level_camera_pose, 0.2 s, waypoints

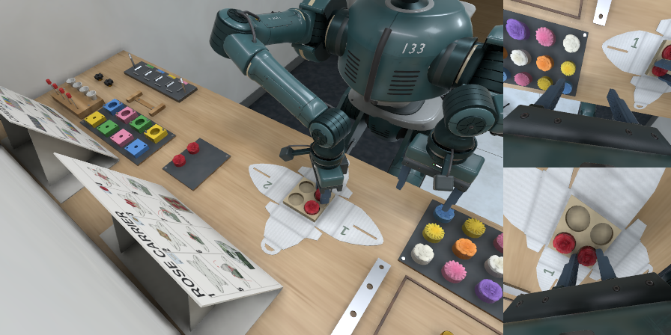R 111 630 446, 0 100 0, -9 0 100, 33. L 292 540 366, 0 100 -1, -77 1 64, 79. Base. Camera 659, -7 76 65, 100 9 0
R528657361500600500491500600033 L573635341500600499423501564079 B500500500

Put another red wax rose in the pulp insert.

R528658361501600500491500600028
